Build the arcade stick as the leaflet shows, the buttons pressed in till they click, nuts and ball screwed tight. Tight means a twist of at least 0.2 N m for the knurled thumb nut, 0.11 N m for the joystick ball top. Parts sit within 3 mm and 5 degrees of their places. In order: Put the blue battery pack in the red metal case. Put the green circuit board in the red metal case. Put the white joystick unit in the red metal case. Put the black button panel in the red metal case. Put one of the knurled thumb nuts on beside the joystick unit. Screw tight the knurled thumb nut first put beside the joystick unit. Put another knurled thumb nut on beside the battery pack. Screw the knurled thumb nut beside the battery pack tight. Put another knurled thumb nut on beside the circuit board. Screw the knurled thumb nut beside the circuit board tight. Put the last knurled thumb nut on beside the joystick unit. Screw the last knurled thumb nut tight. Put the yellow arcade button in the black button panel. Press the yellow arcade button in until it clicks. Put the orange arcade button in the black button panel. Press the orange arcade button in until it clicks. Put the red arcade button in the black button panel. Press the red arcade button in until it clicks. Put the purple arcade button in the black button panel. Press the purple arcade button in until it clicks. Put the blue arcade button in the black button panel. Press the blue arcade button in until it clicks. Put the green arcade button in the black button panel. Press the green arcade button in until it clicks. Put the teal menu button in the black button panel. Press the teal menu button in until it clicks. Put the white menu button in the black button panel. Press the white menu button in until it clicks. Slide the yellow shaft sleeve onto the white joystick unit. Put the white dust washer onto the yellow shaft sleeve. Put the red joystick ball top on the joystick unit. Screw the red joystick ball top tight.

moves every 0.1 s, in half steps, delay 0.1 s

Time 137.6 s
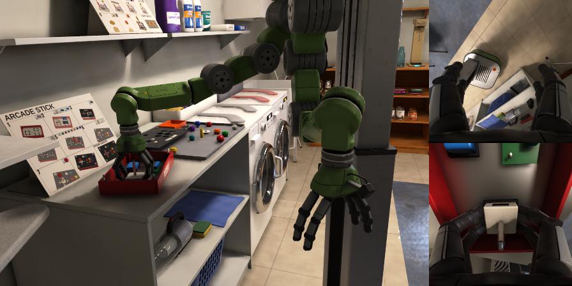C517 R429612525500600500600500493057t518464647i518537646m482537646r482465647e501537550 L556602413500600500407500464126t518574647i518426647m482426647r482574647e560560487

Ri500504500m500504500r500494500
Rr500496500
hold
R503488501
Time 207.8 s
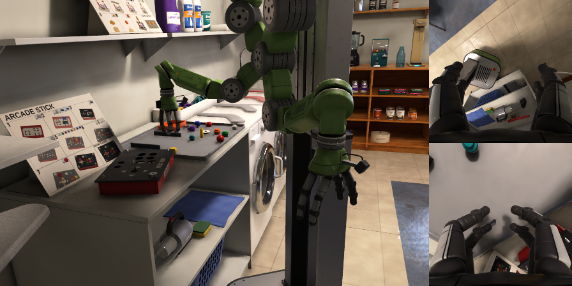C517 R449599630500600498561499421036t518474646i518526646m482525646r482475646e516553600 L562602439500600500419500442126t518574647i518426647m482426647r482574647e547562511

R521504634503430501500
R519502633503430501500
R519502633503428501500
R519502633504428501500
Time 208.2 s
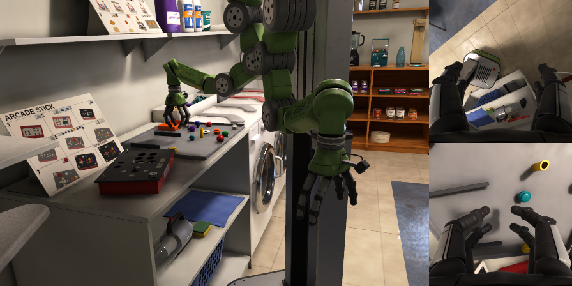C517 R453600659500600498593499462036t518474646i518526646m482525646r482475646e509548612 L562602439500600500419500442126t518574647i518426647m482426647r482574647e547562511

R519502635504430501500
R519500635503430501500
R519500629503432501500e473440586 Le500502500
R519500622503434501500
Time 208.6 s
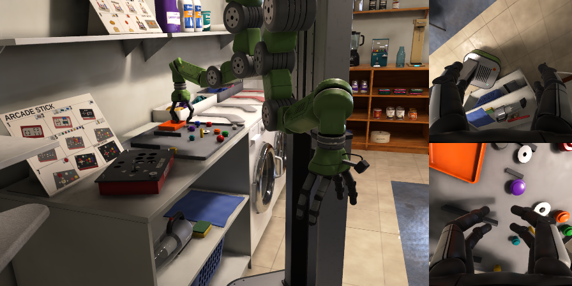C517 R457601688501600498599500514036t518474646i518526646m482525646r482475646e502539630 L562602439500600500419500442126t518574647i518426647m482426647r482574647e547562511

R515500598503446501500
R512500570503462503500
R507498538505478502500
R504496511
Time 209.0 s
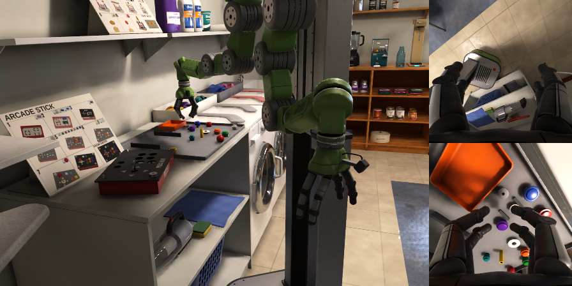C517 R459602707500600498588500547036t518474646i518526646m482525646r482475646e499532642 L561602440500600500419500442126t518574647i518426647m482426647r482574647e547562511

hold
hold
hold
hold
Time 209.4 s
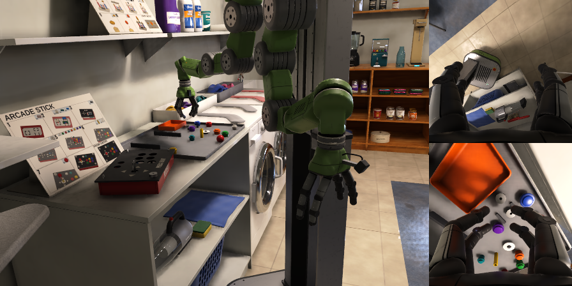C517 R460601707500600500587500549036t518474646i518526646m482525646r482475646e499532642 L562602439500600500419500442126t518574647i518426647m482426647r482574647e547562511

hold
hold
R501498497
R501498496
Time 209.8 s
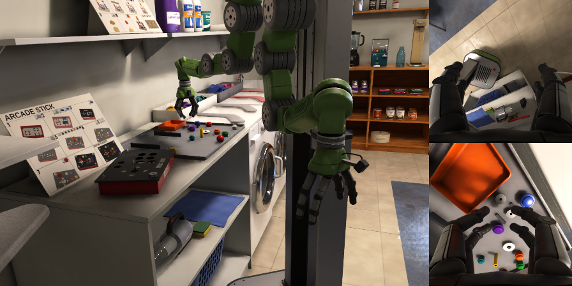C517 R459602708500600500587500549036t518474646i518526646m482525646r482475646e499533642 L562602440500600500419500442126t518574647i518426647m482426647r482574647e547562511

hold
hold
hold
R503510501t500504500i500496500m500496500r500504500e499514504 Le499510498
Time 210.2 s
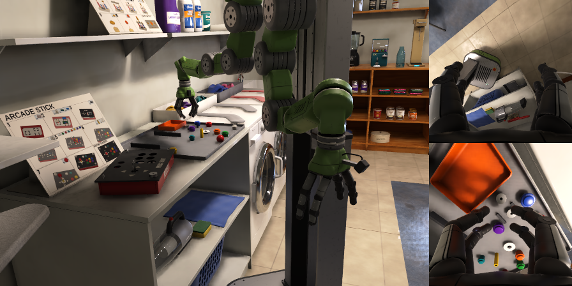C517 R459602707500600500587500549036t518474646i518526646m482525646r482475646e499533641 L562602439500600500419500442126t518574647i518426647m482426647r482574647e547562511

R501520502t500510500i500491500m500490500r500510500
R501522502t500512500i500489500m500489500r500512500
R501520504500500500500t500511500i500489500m500489500r500511500
R503522501t500504498i500494498m500494498r500506498
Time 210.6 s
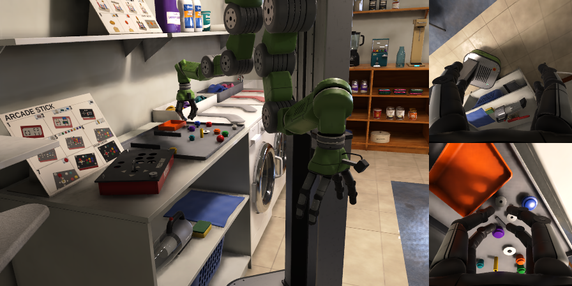C517 R459607708500600500587500549013t518487647i518515646m482515647r482486647e498535643 L561602439500600500419500442126t518574647i518426647m482426647r482574647e547563511

R502520499t500512495i500482493m500481492r500518492
R502518499t500501501i500497501m500498501r500502501
R502516499t500504499i500493498m500493498r500507498
R501516497t500497502i500504503m500504503r500496503
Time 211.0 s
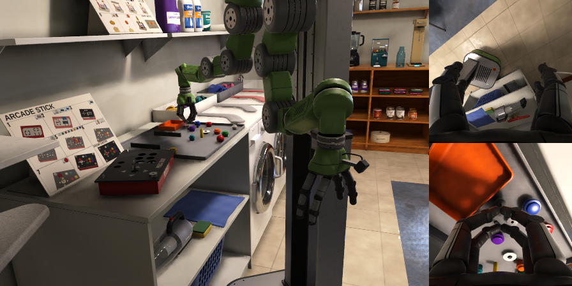C517 R459611709501600499587500549000t518492645i518507645m482507645r482493645e498537643 L562602439500600500419500442126t518574647i518426647m482426647r482574647e547563511

R501514497
R501508497
hold
R502500499
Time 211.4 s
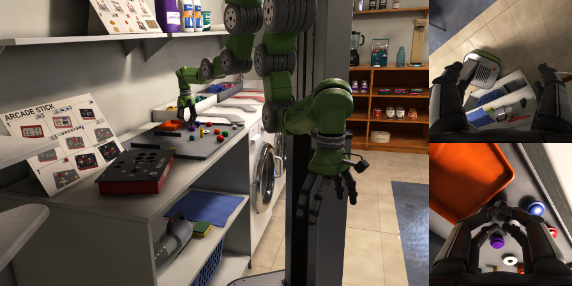C517 R459613708500600500587500549003t518490646i518509646m482510647r482490647e498537643 L562602439500600500419500442126t518574647i518426647m482426647r482574647e547563511

Ri500502501
hold
Rt500499501
Ri500503501
hold
Rt501498501
R501500497i500503501
hold
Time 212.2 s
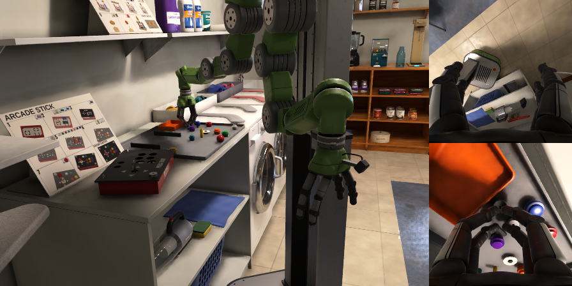C517 R459613708500600500587500549005t519490647i518511647m482510647r482490647e498537643 L562602439500600500419500442126t518574647i518426647m482426647r482574647e547563511

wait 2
R497500492t500498500
R495500485
R495500479t500499500i500501500
R494500477t499501500
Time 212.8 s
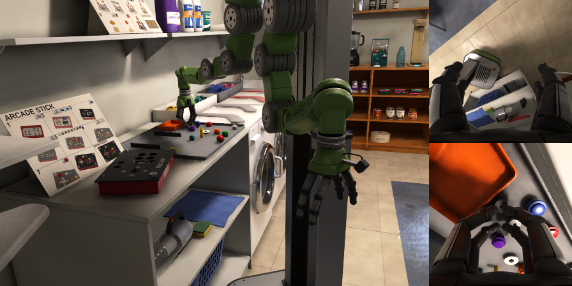C517 R458613707500600500587500549009t519488647i518513647m482510647r482490647e498538641 L562602440500600500419500442126t518574647i518426647m482426647r482574647e547563511

R493500479i500499500
R493500481
R493500481i500498500
R495500479
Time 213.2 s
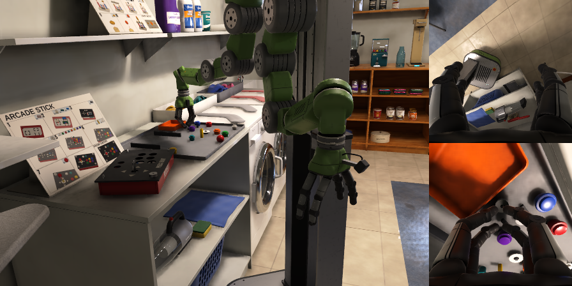C517 R457613703500600500587500549007t518489647i518512647m482510647r482490647e498540638 L562602439500600500419500442126t518574647i518426647m482426647r482574647e547563511

R495502479
R495502480i500499500
R493500481
R493500479
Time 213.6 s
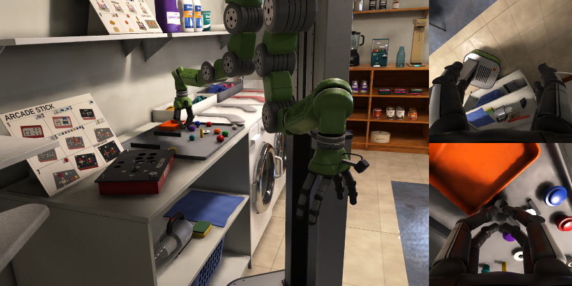C517 R455613699500600500587500549006t518489647i518511647m482510647r482490647e499541636 L562602439500600500419500442126t518574647i518426647m482426647r482574647e547563511

R493502481
R495502480
R495500480
R493500479
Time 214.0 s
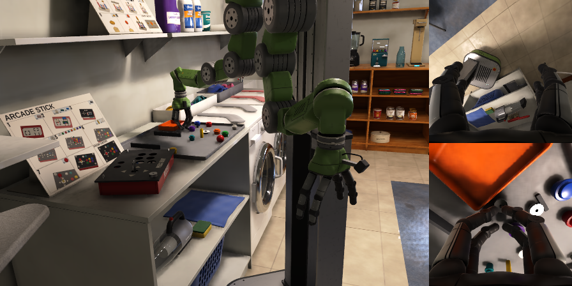C517 R454613695500600500587500549005t518489647i518510646m482510647r482490647e499542633 L562602439500600500419500442126t518574647i518426647m482426647r482574647e547563511

R493500479
R493502481
R493502481
R493500479
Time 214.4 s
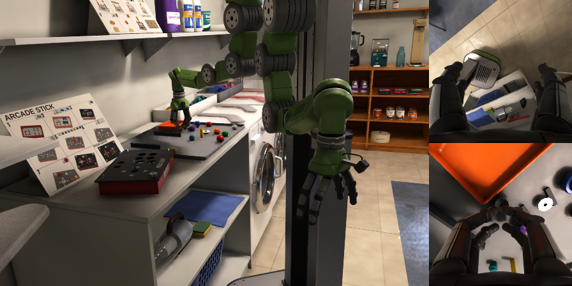C517 R452613691500600500587500549005t518489647i518510646m482510647r482490647e499543630 L562602439500600500419500442126t518574647i518426647m482426647r482574647e547563511

R495502479
R496502482i500501501
R498500488
hold
